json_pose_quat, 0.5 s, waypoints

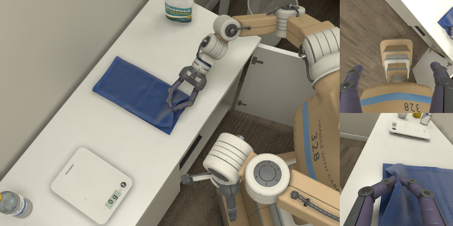R 411 -353 778, 67 53 -52, 69 -71 15, 0, tips 0 -6 146, 0 10 147. L 362 -8 1111, -7 0 -100, 0 -100 0, 126, tips 0 75 146, 0 -74 147. Camera 490 146 1996, -5 -37 -93, -98 20 -3
{"right": {"position": [0.411, -0.353, 0.778], "rotation": [0.119, -0.795, -0.360, -0.474], "gripper": 0.000, "thumb": [0.000, -0.006, 0.146], "index": [0.000, 0.010, 0.147]}, "left": {"position": [0.362, -0.008, 1.111], "rotation": [0.001, -0.999, 0.000, 0.035], "gripper": 0.126, "thumb": [0.000, 0.075, 0.146], "index": [0.000, -0.074, 0.147]}}

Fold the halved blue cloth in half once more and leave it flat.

{"right": {"position": [0.414, -0.355, 0.790], "rotation": [0.120, -0.795, -0.360, -0.474], "thumb": [0.000, 0.026, 0.123], "index": [0.000, -0.038, 0.109]}}
